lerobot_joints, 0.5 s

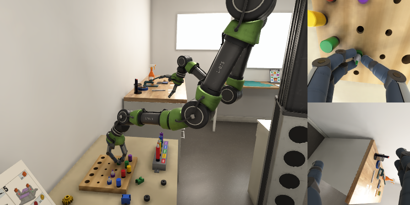R joints 18 3 121 0 -107 0, 569 -374 320, 80 -25 -54, 52 -16 84, 126, tips 0 -75 146, 12 74 147, -12 74 147. L joints -7 14 67 -20 -49 -146, 597 179 48, -5 -2 -100, 95 32 -6, 6, tips 0 13 146, 12 -13 147, -12 -9 147. Torso joints 755. Base. Camera 73 888 594, 40 -87 -28, -91 -42 0
{"right_j1.pos": 17.5, "right_j2.pos": 2.6, "right_j3.pos": 121.0, "right_j4.pos": 0.2, "right_j5.pos": -106.5, "right_j6.pos": -0.1, "right_grip.pos": 100, "right_thumb_x.pos": 0.0, "right_thumb_y.pos": -74.9, "right_thumb_z.pos": 145.6, "right_index_x.pos": 11.5, "right_index_y.pos": 73.7, "right_index_z.pos": 146.7, "right_middle_x.pos": -11.5, "right_middle_y.pos": 73.7, "right_middle_z.pos": 146.7, "left_j1.pos": -7.3, "left_j2.pos": 14.5, "left_j3.pos": 67.2, "left_j4.pos": -19.6, "left_j5.pos": -49.4, "left_j6.pos": -145.7, "left_grip.pos": 5, "left_thumb_x.pos": 0.0, "left_thumb_y.pos": 12.6, "left_thumb_z.pos": 145.7, "left_index_x.pos": 11.5, "left_index_y.pos": -12.8, "left_index_z.pos": 147.3, "left_middle_x.pos": -11.5, "left_middle_y.pos": -9.1, "left_middle_z.pos": 147.0, "t1.pos": 754.9, "forward.pos": 0.0, "left.pos": 0.0, "turn_left.pos": 0.0}

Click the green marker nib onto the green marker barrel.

{"right_j1.pos": 17.6, "right_j2.pos": 2.6, "right_j3.pos": 121.1, "right_j4.pos": 0.2, "right_j5.pos": -106.5, "right_j6.pos": -0.2, "right_grip.pos": 100, "right_thumb_x.pos": 0.0, "right_thumb_y.pos": -74.8, "right_thumb_z.pos": 145.6, "right_index_x.pos": 11.5, "right_index_y.pos": 73.6, "right_index_z.pos": 146.8, "right_middle_x.pos": -11.5, "right_middle_y.pos": 73.6, "right_middle_z.pos": 146.8, "left_j1.pos": -8.3, "left_j2.pos": 12.1, "left_j3.pos": 79.3, "left_j4.pos": -18.0, "left_j5.pos": -59.0, "left_j6.pos": -148.4, "left_grip.pos": 0, "left_thumb_x.pos": 0.0, "left_thumb_y.pos": 6.1, "left_thumb_z.pos": 144.6, "left_index_x.pos": 11.5, "left_index_y.pos": -7.7, "left_index_z.pos": 145.3, "left_middle_x.pos": -11.5, "left_middle_y.pos": -7.0, "left_middle_z.pos": 146.0, "t1.pos": 754.8, "forward.pos": 0.0, "left.pos": 0.0, "turn_left.pos": 0.0}
